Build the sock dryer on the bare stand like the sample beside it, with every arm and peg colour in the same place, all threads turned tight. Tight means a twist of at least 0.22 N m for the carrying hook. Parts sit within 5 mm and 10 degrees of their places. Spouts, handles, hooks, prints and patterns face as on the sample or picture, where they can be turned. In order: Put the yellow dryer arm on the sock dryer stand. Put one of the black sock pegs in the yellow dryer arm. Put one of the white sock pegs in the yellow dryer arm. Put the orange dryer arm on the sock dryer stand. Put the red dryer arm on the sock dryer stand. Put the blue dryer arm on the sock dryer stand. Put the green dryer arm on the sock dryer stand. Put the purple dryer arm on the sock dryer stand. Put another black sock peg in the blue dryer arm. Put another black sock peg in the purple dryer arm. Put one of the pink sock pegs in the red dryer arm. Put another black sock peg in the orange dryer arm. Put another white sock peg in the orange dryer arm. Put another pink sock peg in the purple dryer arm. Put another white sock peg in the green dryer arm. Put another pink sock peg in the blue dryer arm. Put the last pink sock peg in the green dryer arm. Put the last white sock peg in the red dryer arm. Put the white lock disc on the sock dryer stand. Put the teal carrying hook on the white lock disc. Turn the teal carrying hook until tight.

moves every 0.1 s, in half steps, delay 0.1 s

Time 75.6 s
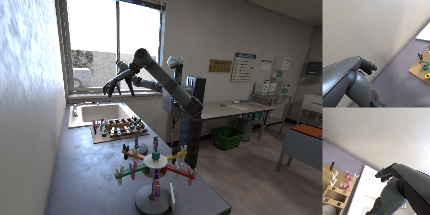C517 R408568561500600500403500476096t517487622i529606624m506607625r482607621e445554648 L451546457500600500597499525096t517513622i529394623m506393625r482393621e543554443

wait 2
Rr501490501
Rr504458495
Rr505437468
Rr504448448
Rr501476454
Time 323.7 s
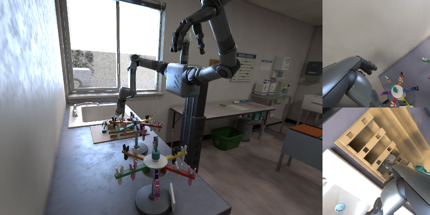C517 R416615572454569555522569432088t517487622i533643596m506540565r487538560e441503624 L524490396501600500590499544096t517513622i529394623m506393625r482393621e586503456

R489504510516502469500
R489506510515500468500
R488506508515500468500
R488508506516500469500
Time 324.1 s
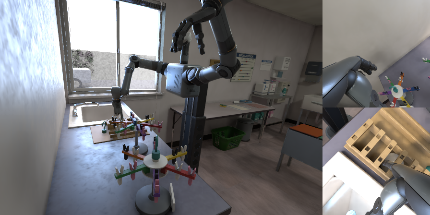C517 R414616574471571564539570440088t517487622i533643596m506540565r487538560e441507619 L524490396501600500590499544096t517513622i529394623m506393625r482393621e586503456

R488510506515500472500e497542459
R496512506509500482500
R504512503503500496500
R508504498496500513500
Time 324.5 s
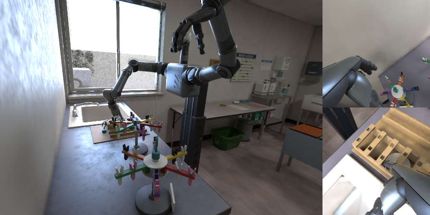C517 R412618576485569571553566446088t517487622i533643596m506540565r487538560e440515612 L524490396501600500590499544096t517513622i529394623m506393625r482393621e586503456

R510494493489500526500
R512490489484500531500
R514492488482500531500
R512494487484500531500e506458512
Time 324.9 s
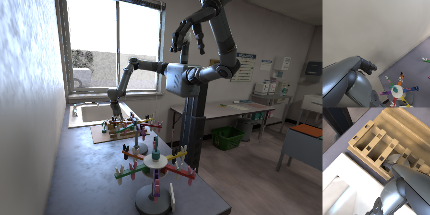C517 R414618574474571566542570442088t517487622i533643596m506540565r487538560e440509616 L524490396501600500590499544096t517513622i529394623m506393625r482393621e586503456

R512494487484500531500e505468511
R512496487484500531500e503486523
R515496490484500526500e500502536
R513484495490500516500e501500529
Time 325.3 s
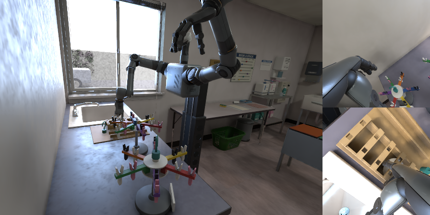C517 R416617571458570558525570433088t517487622i533643596m506540565r487538560e441503620 L524490396501600501590499544096t517513622i529394623m506393625r482393621e586503456

R511470503496500506500e505484522
R509462504
R508460503
R506458504
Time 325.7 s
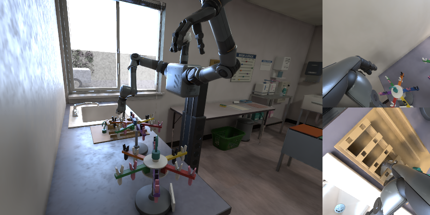C517 R419611571452569554520568430088t517487622i533643596m506540565r487538560e442500626 L524490396501600500590499544096t517513622i529394623m506393625r482393621e586503456

R502462504502500499500
R481478498505500493500
R458494492509500487500
R446502487509500482500
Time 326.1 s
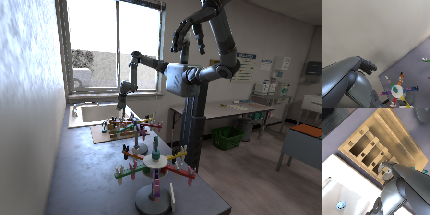C517 R418603571454569555522569431088t517487622i533643596m506540565r487538560e444496627 L525490396501600500590499544096t517513622i529394623m506393625r482393621e586503456

R443504484509500482500
R450502485508500485500
R461500490506500486500e495518464
R479500495e498510479
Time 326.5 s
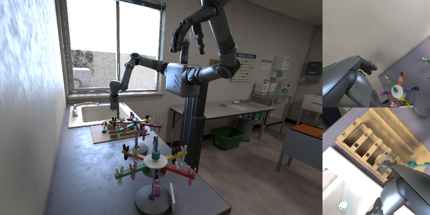C517 R406604568463571560531570436088t517487622i533643596m506540565r487538560e442501620 L524490396501600501590499544096t517513622i529394623m506393625r482393621e586503456

hold
hold
hold
R496516500505500493500
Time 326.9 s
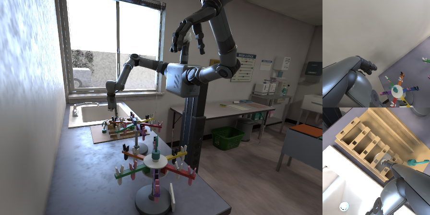C517 R404604568466572561534570437088t517487622i533643596m506540565r487538560e442502617 L524490396501600500590499544096t517513622i529394623m506393625r482393621e586503456

R495534498509500487500
R499540498
R503538501
R506534504
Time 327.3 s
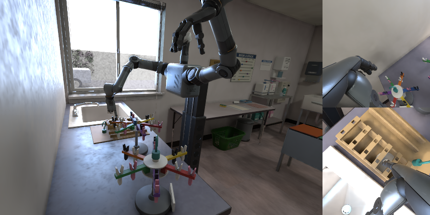C517 R403610567470571564538570439088t517487622i533643596m506540565r487538560e441508613 L524490396501600500590499544096t517513622i529394623m506393625r482393621e586503456

R509526504499500503500
R507510501494500514500
R509500495487500527500e503466514
R510496493482500531500
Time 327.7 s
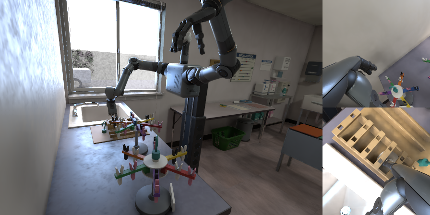C517 R405615568467571562534571438088t517487622i533643596m506540565r487538560e440509613 L524490396501600500590499544096t517513622i529394623m506393625r482393621e586503456

R512496494482500531500
R514498493482500531500e499500538
R512500494485500528500e497518542
R500500500496498506500e498508510
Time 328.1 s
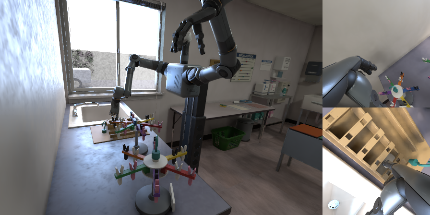C517 R407615566450568554517569429088t517487622i533643597m506540565r487538560e441504619 L525490396501600501590499544096t517513622i529394623m506393625r482393621e586503456

R487500505509498482500
R483500506515500472500
R487502505516500469500
R488502506516500469500 L502500499
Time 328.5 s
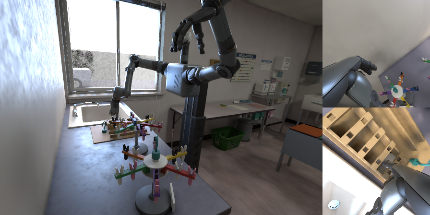C517 R405615567454569556522570432088t517487622i533643596m506540565r487538560e441505618 L524490396501600500590499544096t517513622i529394623m506393625r482393621e586503456

R488504508516500469500
R488504511516502469500 L499498503
R487506509516502469500
R486508507518500469500
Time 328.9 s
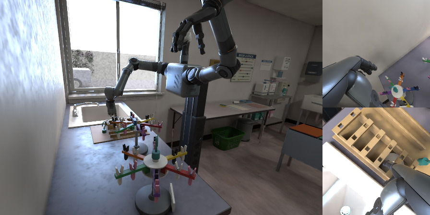C517 R403616569471571564538570440088t517487622i533643596m506540565r487538560e440512612 L525490396501600500590499544096t517513622i529394623m506393625r482393621e586503456

R490510507516500469500
R498512505509500482500
R502512504501500497500 L501500502
R506504499494500514500e495474512
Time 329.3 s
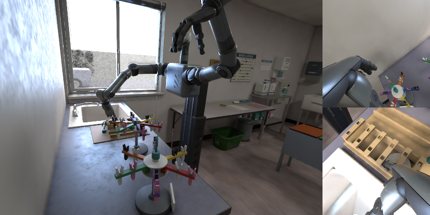C517 R402618570485569571553566447088t517487622i533643596m506540565r487538560e441523604 L524490396501600501590499544096t517513622i529394623m506393625r482393621e586503456

R510494493489500526500
R512490489484500531500
R512492487484500531500
R511492486484500531500
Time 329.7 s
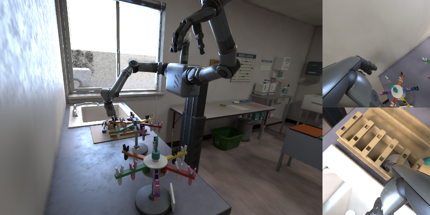C517 R403618569474570566542570442088t517487622i533643596m506540565r487538560e441514609 L524490396501600500590499544096t517513622i529394623m506393625r482393621e586503456

R511494486484500531500
R512496489484500531500
R513496491485500528500
R516484496490498516500e501488529
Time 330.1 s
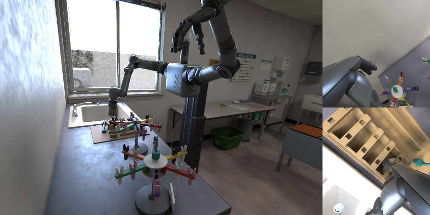C517 R405616565457569558525571434088t517487622i533643596m506540565r487538560e441506614 L524490396501600501590499544096t517513622i529394623m506393625r482393621e586503456

R513468503
R508462507
R506460504
R506460504
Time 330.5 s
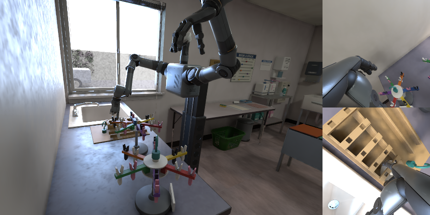C517 R408611565452569554520569431088t517487622i533643596m506540565r487538560e441502620 L524490396501600500590499544096t517513622i529394623m506393625r482393621e586503456

R502462504
R483478497504502494500
R460494491509502487500
R445502485511500481500
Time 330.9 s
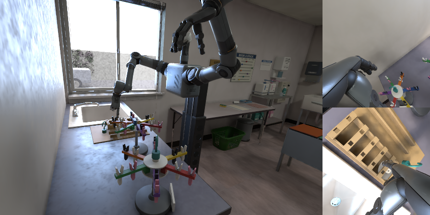C517 R407603566453569555521569431088t517487622i533643596m506540565r487538560e442498622 L525490396501600500590499544096t517513622i529394623m506393625r482393621e586503456

R441502481508500480500 L499500498
R448502486507500483500 L499500498
R462502492507500487500
R480500497504500494500 L502498504
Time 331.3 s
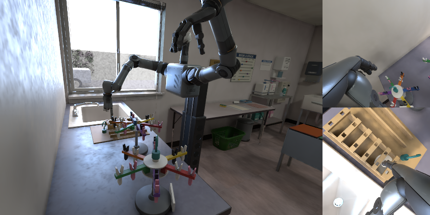C517 R395604562463571560531570436088t517487622i533643596m506540565r487538560e441506613 L524490396501600501590499544096t517513622i529394623m506393625r482393621e586503456

hold
hold
hold
R498518501503500496500e501510484
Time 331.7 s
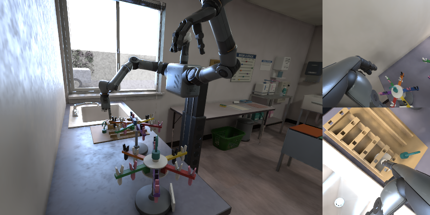C517 R393604562466571561533570437088t517487622i533643596m506540565r487538560e441509610 L525490396501600500590499544096t517513622i529394623m506393625r482393621e586503456

R498536501504500494500
R502540499
R503536501
R506532504
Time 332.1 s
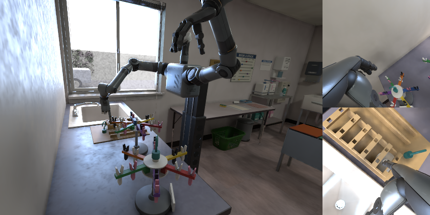C517 R393610562468571563535570438088t517487622i533643596m506540565r487538560e441513607 L524490396501600501590499544096t517513622i529394623m506393625r482393621e586503456

R506526504
R506514499495498512500
R506500495489500526500
R510494493484500531500e500454522
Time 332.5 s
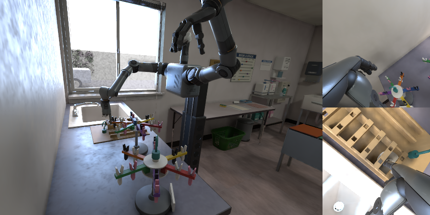C517 R394616562465571561533571437088t517487622i533643596m506540565r487538560e441515608 L524490396501600500590499544096t517513622i529394623m506393625r482393621e586503456

R512496492483500529500
R512498494483500529500
R511502495486498525500e499492530
R500502500497498504500e497510517
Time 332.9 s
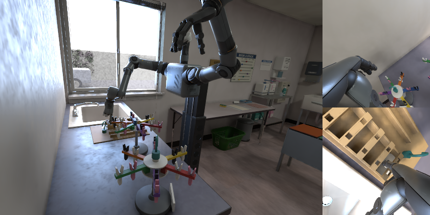C517 R396615560449567553516568429088t517487622i533643597m506540565r487538560e441507612 L525490396501600500590499544096t517513622i529394623m506393625r482393621e586503456

R488500506511500481500
R483500506515502472500
R487502505516500469500
R488502506518500469500
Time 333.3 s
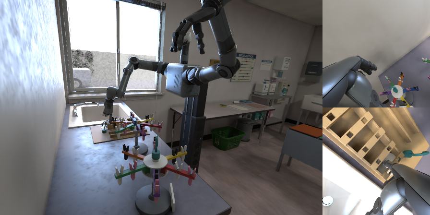C517 R394615561454569556522570432088t517487622i533643596m506540565r487538560e441509612 L524490396501600500590499544096t517513622i529394623m506393625r482393621e586503456

R488502508516500469500
R488506508515500468500
R487506509516500469500
R489506505512500476500
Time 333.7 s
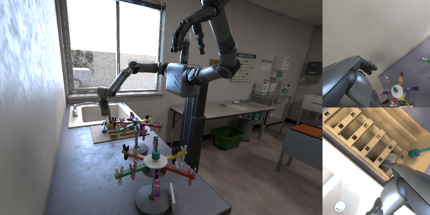C517 R392616563471571564539570440088t517487622i533643596m506540565r487538560e441520604 L525490396501600500590499544096t517513622i529394623m506393625r482393621e586503456

R487504502511500481500
R488504504510500484500
R499508507507502487500
R504512507
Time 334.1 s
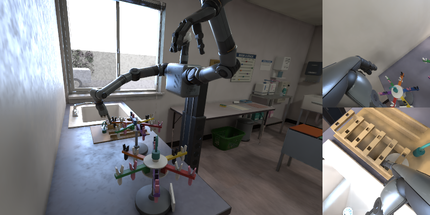C517 R390617564483569570552567446088t517487622i533643596m506540565r487538560e448533590 L524490396501600500590499544096t517513622i529394623m506393625r482393621e586503456

R498506501499500507500
R501498497493500517500
R507494501489500519500
R511494499489500522500
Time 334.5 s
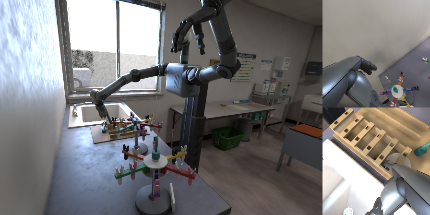C517 R391618564481569570549568446088t517487622i533643596m506540565r487538560e446531593 L524490396501600501590499544096t517513622i529394623m506393625r482393621e586503456

R510492493487500527500
R512492489486500530500
R512494489483500529500
R512496489483500529500 L502500499
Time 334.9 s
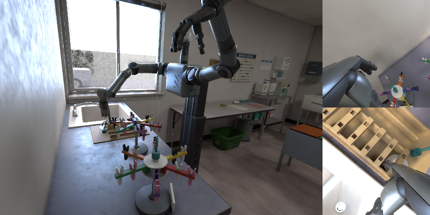C517 R393617563467570563535571439088t517487622i533643596m506540565r487538560e441518605 L524490396501600501590499544096t517513622i529394623m506393625r482393621e586503456

R513498491484500531500
R512498494484498531500
R513500495483498529500 L498500501
R516492496487500522500
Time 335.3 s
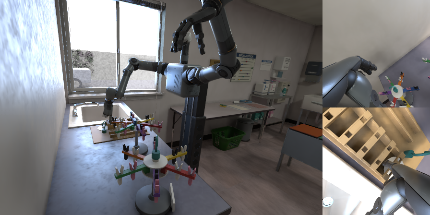C517 R395616560451568554519569431088t517487622i533643596m506540565r487538560e440510612 L525490396501600500590499544096t517513622i529394623m506393625r482393621e586503456

R516478501e503476519
R514466506497500504500e505468513
R513460507e506468520
R511460508e505472515
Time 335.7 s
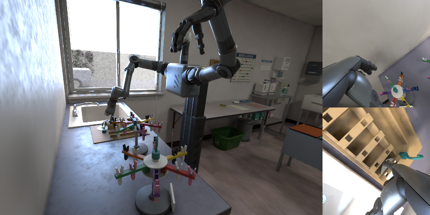C517 R398612560443566550512566426088t517487622i533643596m506540565r487538560e441505617 L524490396501600501590499544096t517513622i529394623m506393625r482393621e586503456

R510460506502500499500e506472512
R507460505
R504464503
R503476501
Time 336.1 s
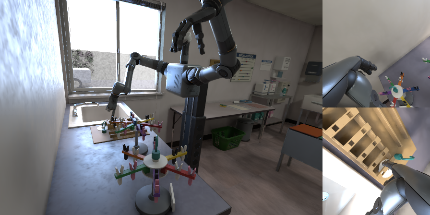C517 R400603561443566550512566426088t517487622i533643596m506540565r487538560e442498621 L524490396501600500590499544096t517513622i529394623m506393625r482393621e586503456

hold
R500498500
hold
hold
Ri500499502m500500501
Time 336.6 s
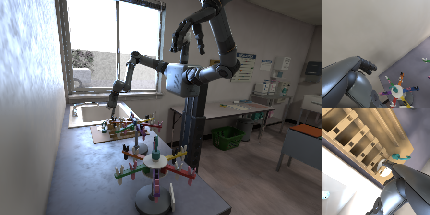C517 R401600562444566550512567426088t517487622i533643596m506540565r487538560e443497622 L524490396501600501590499544096t517513622i529394623m506393625r482393621e586503456

R500500500i499491510m500499512
Ri498481518m500511540r500501502
Ri497473521m500542556r500501504
Ri497474517m500565545r500502506
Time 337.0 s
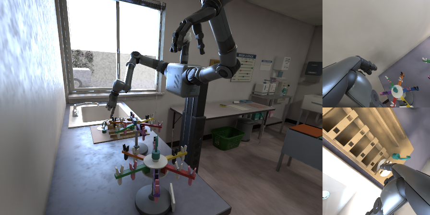C517 R401600561444566550512567426082t517487622i532630610m506542592r487538561e443497622 L524490396501600500590499544096t517513622i529394623m506393625r482393621e586503456

Ri498481510m500557520
Rr500501503
Rm500511499
hold
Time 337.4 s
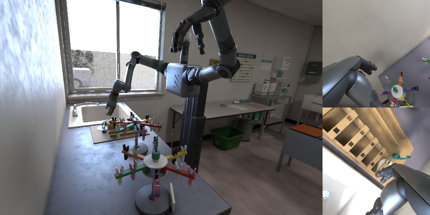C517 R401600561444566550512567426096t517487622i529607623m506605625r487540566e443497622 L524490396501600501590499544096t517513622i529394623m506393625r482393621e586503456

R500486500497500499500t500505502i499489502m500493500
R498462501496502497500t500511502i498484502m500488500
R498436501493502495500t500511502i499485501m500488500
R498418501492502493500t500511500i499489500m500488500
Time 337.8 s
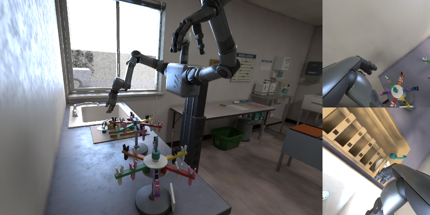C517 R400594561445568549513565425085t517495624i528594625m506598625r487540566e444495623 L524490396501600501590499544096t517513622i529394623m506393625r482393621e586503456

R498402501489504492500t500510500i499490500m500488500e524454537
R498388501487506488500t500510500i499489500m500488500
R499378498487506488500t500511500i499489500m500488500
R498378496486506489500t500510500i499490500m500488500
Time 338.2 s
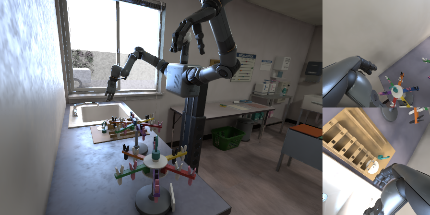C517 R400572561451576544515556419058t517507624i527581625m506583625r487540566e448486632 L524490396501600501590499544096t517513622i529394623m506393625r482393621e586503456

R496374493485506488500t500509500i499494500m500495500e524470526
R495376491486506487500t500510500i500496500m500495500e520470512
R494382479486504487500t500507499i500494499m500495499e512476496
R491402460487504488500t500499500i500499500m500498500e502484474
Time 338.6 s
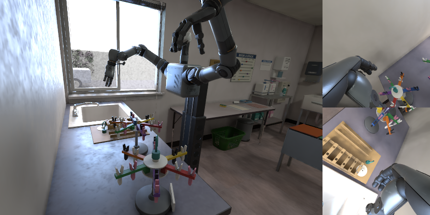C517 R400545559460584536516545412038t517519624i526572625m506574625r487540566e453479639 L524490396501600500590499544096t517513622i529394623m506393625r482393621e586503456

R490448436487506488500t500502500m500499500e491496451
R487518417486506487500t500501500e477514433 L501500497
R486572420486504487500i500501500
R488600437487504488500
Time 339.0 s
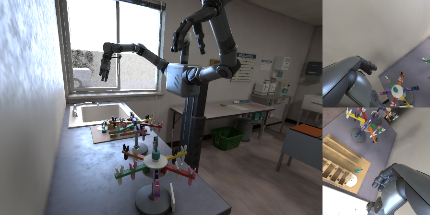C517 R398540544470591528517534408035t517521624i526572625m506572625r487540566e451479629 L525490396501600500590499544096t517513622i529394623m506393625r482393621e586503456

R491614460486504489500e472550472 L497500504
R494620479485504488500e476552483
R496622488485504488500e476560492
R495626491485504488500e476568492 L501498502
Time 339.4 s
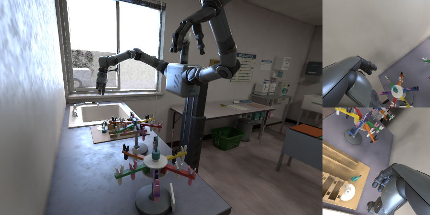C517 R397564535480596520517523404034t517521624i526572625m506572625r487540566e445489621 L524490396501600500590499544096t517513622i529394623m506393625r482393621e586503456

R496626493485504488500e478572493
R495624496486504487500e484576495
R497620499487504488500e487576491
R498616501487504488500e493578490
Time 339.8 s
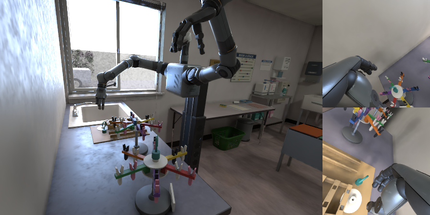C517 R396592533490599511515512402034t517521624i526572625m506572625r487540566e441505619 L524490396501600501590499544096t517513622i529394623m506393625r482393621e586503456

R500604500487504488500
R499588503491502491500
R499570503493502495500
R500552500494502496500
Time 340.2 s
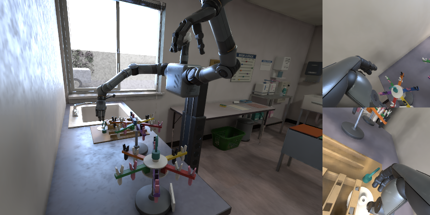C517 R396614533498600503514503401034t517521624i526572625m506572625r487540566e440523617 L524490396501600500590499544096t517513622i529394623m506393625r482393621e586503456

R500532500
R501514502
R500502500500500500500
hold
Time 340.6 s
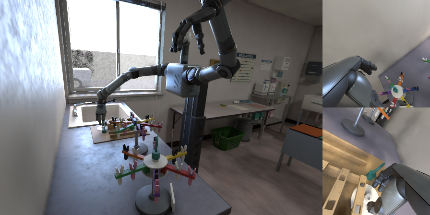C517 R396620533499600501513501401034t517521624i526572625m506572625r487540566e441530615 L524490396501600500590499544096t517513622i529394623m506393625r482393621e586503456

hold
R501508502
R501518502
R502526499e502516486
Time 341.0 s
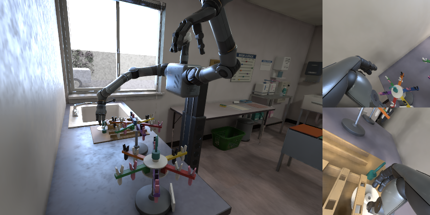C517 R396621534500600501513501401034t517521624i526572625m506572625r487540566e441530615 L524490396501600500590499544096t517513622i529394623m506393625r482393621e586503456

R500526500e502518486
R498524501e503516489
R500518500500500500500
hold
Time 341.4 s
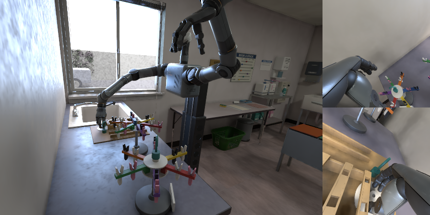C517 R396627533500600501513501401034t517521624i526572625m506572625r487540566e441534613 L524490396501600500590499544096t517513622i529394623m506393625r482393621e586503456

R501502502
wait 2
R500500500t500503500i500497500m500497500
Rt500505500i499494500m500495500
Rm500495500
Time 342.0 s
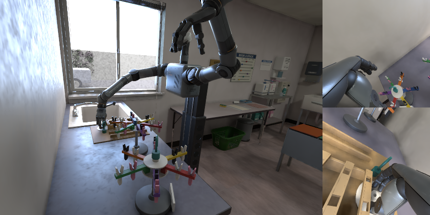C517 R396627533500600501513501401033t517522624i526571625m506571625r487540566e442534612 L524490396501600501590499544096t517513622i529394623m506393625r482393621e586503456

Rt500504500i499494500m500495500
Rt500504500i499494500m500495500
Rt500504500i499494500m500495500
Rt500504500i499494500m500495500
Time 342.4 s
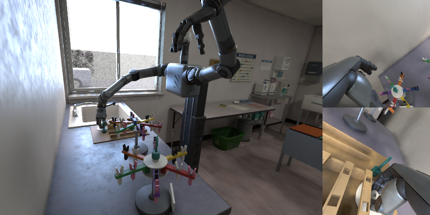C517 R396627533500600501513501401021t517527624i525564625m506565625r487540566e442534612 L524490396501600501590499544096t517513622i529394623m506393625r482393621e586503456

Rt500499500i500499500m500495500
Rt500505499i500497499m500498499
Rt501513497i500494498m500496498r500501498
Rt502519495i499491497m500494497r500500497
